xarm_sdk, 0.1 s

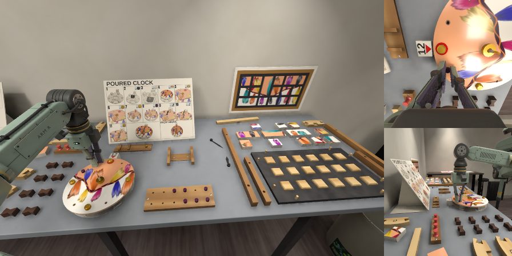R 680 355 926, 0 0 -100, -100 -5 0, 9. Base. Camera 245 -2 1363, 83 -2 -55, -2 -100 0
arm.set_servo_cartesian([679.9, 355.4, 926.3, 179.9, 0.1, -87.1])
arm.set_gripper_position(62)
base.move(0.0, 0.0, 0.0)

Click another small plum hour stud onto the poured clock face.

arm.set_servo_cartesian([679.9, 356.5, 925.4, 179.9, 0.2, -87.1])
arm.set_gripper_position(0)
